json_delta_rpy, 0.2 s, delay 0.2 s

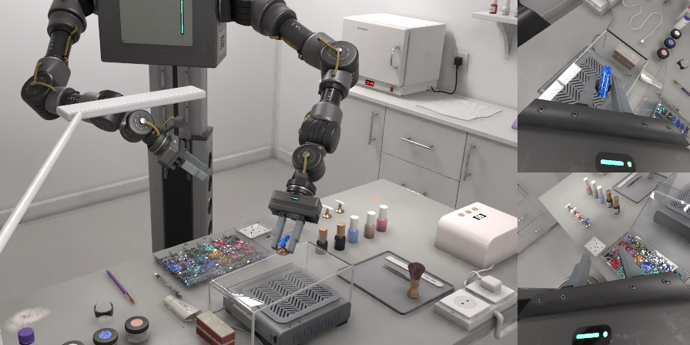R 416 193 216, -18 77 -61, 97 22 0, 50. L 696 437 169, 69 -20 -69, -27 -96 0, 28. Camera 1917 519 846, -92 -11 -38, -13 99 3

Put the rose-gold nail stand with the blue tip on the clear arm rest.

{"left": {"position": {"x": 2.9, "y": 1.1, "z": -9.4}, "grip": 0.20}}
